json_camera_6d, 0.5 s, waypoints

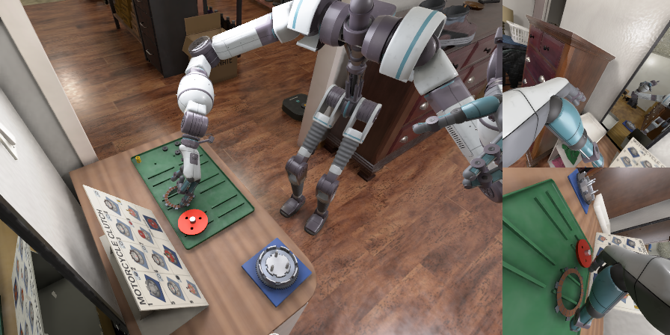R -272 84 1055, -58 71 40, 40 68 -62, 76, tips 21 -8 153, 21 123 154, 8 54 93. L 363 -35 524, -84 48 24, -17 -66 73, 119, tips 21 13 152, 30 -130 154, 6 -130 154. Base. Camera 899, 5 -68 -73
{"right": {"position": [-0.272, 0.084, 1.055], "rotation": [0.711, 0.192, 0.677, 0.404, 0.676, -0.616], "gripper": 0.076, "thumb": [0.021, -0.008, 0.153], "index": [0.021, 0.123, 0.154], "middle": [0.008, 0.054, 0.093]}, "left": {"position": [0.363, -0.035, 0.524], "rotation": [-0.506, -0.573, -0.645, -0.175, -0.664, 0.727], "gripper": 0.119, "thumb": [0.021, 0.013, 0.152], "index": [0.030, -0.130, 0.154], "middle": [0.006, -0.130, 0.154]}, "base": [0.000, 0.000, 0.000]}

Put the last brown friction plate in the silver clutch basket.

{"right": {"position": [-0.275, 0.108, 1.083], "rotation": [0.706, 0.199, 0.680, 0.398, 0.683, -0.613], "gripper": 0.077, "thumb": [0.021, -0.009, 0.153], "index": [0.021, 0.124, 0.154], "middle": [0.008, 0.054, 0.093]}, "left": {"position": [0.363, -0.034, 0.524], "rotation": [-0.506, -0.572, -0.645, -0.175, -0.664, 0.727], "gripper": 0.119, "thumb": [0.021, 0.013, 0.152], "index": [0.030, -0.130, 0.154], "middle": [0.006, -0.130, 0.154]}, "base": [0.000, 0.000, 0.000]}
